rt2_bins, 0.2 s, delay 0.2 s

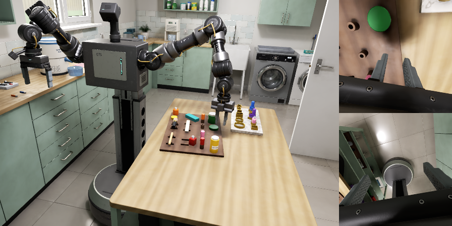R 585 -93 324, 0 0 -100, 0 -100 0, 110. L 200 681 95, 0 0 -100, 20 98 0, 32. Base. Camera 1441 753 665, -88 -25 -40, -29 96 3

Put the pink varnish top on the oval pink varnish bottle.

0 128 128 128 128 128 128 0 152 106 128 128 127 152 181 128 128 128
